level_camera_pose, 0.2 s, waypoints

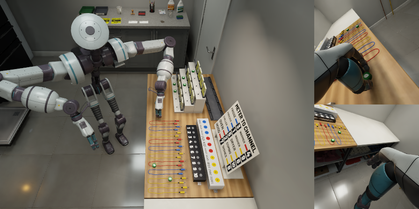R -414 1096 708, 0 100 0, 59 0 -81, 119, tips 21 -14 152, 30 130 154, 6 130 155. L 28 1322 1121, 0 100 -4, -2 4 100, 30, tips 21 -33 153, 29 -84 154, 5 -83 154. Base. Camera 2194, 1 73 68, 100 -1 0
R397774427500600500559500419119t500500500i500500500m500500500 L507830530500600496498504600030t500500500i500500500m500500500 B500500500

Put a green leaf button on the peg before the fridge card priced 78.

R396774427 L507831530500600496498504600025t500498500i500502500m500504500
